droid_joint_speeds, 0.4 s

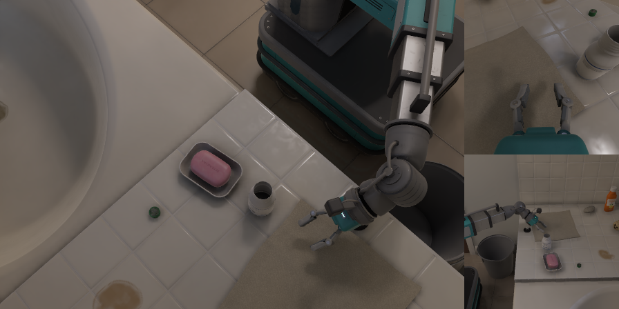R joints 59 74 66 -47 -60 -114, 310 -681 49, -29 -75 -59, -93 36 -1, 39. Torso joints 185. Camera 356 -908 919, -29 25 -92, 70 71 -2

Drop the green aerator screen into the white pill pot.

[0.21, 0.098, 0.098, -0.12, -0.29, 0.27, 0.44, 0.000]
